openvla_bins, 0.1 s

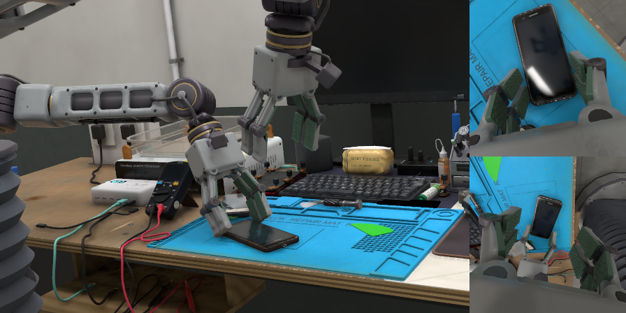R 67 -19 978, -5 90 43, -84 19 -51, 82. L 11 106 1117, 38 89 -25, -83 21 -52, 70. Camera 1112, -11 -97 -21

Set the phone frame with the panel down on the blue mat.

128 128 128 128 128 128 186 128 128 128 128 128 128 136
